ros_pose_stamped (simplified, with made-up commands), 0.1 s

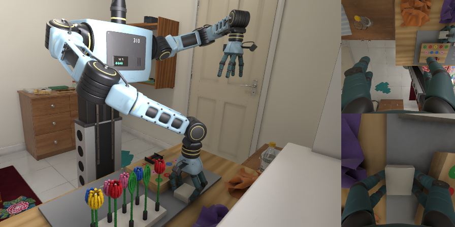R 495 -38 30, 1 0 -100, -100 -10 -1, 49, tips 19 -30 130, 19 36 131, -19 35 131, -19 -31 131. L 428 315 405, 0 0 -100, 0 -100 0, 112, tips 19 66 131, 19 -66 131, -19 -66 131, -19 66 131. Base. Camera 825 -554 465, -61 74 -27, 76 65 7
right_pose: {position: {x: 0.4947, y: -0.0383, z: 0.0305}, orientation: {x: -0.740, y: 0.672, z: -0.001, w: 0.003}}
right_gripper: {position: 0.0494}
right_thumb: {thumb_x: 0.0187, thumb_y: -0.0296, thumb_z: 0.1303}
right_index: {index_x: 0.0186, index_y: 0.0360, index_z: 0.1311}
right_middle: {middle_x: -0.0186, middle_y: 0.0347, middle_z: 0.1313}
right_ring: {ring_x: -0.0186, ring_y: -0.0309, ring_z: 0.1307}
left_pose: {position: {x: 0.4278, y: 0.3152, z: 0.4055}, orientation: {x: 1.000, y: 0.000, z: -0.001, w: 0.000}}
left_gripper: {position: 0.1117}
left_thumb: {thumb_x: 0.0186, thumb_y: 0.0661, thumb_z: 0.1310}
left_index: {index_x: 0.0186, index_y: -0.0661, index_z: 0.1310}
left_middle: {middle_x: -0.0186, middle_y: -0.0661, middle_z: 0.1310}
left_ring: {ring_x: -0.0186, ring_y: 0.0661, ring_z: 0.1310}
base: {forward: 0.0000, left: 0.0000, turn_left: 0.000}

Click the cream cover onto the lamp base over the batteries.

right_pose: {position: {x: 0.4947, y: -0.0381, z: 0.0418}, orientation: {x: -0.740, y: 0.672, z: -0.001, w: 0.003}}
right_gripper: {position: 0.0348}
right_thumb: {thumb_x: 0.0186, thumb_y: -0.0075, thumb_z: 0.1232}
right_index: {index_x: 0.0186, index_y: -0.0009, index_z: 0.1191}
right_middle: {middle_x: -0.0186, middle_y: -0.0032, middle_z: 0.1183}
right_ring: {ring_x: -0.0186, ring_y: 0.0044, ring_z: 0.1169}
left_pose: {position: {x: 0.4278, y: 0.3152, z: 0.4054}, orientation: {x: 1.000, y: 0.000, z: -0.001, w: 0.000}}
